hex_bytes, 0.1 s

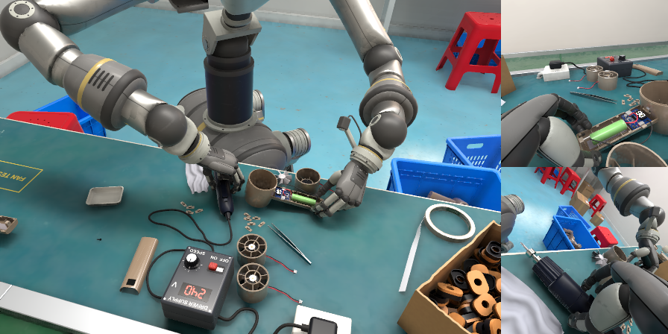R -53 548 578, 0 100 0, 96 0 26, 13, tips 13 22 106, 19 61 105, 5 34 54, -13 57 101, -24 54 91. L 146 550 526, -62 78 7, 17 5 98, 27, tips 12 -18 104, 19 -58 105, 6 -57 106, -8 -36 47, -19 -35 43. Camera 1316, 1 65 76, 100 -2 0

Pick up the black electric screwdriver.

800800800800800800FFF80080080080080080080C7F8800800800800800800800800800800800800800D9D800800800800800800800800800800800800800800800
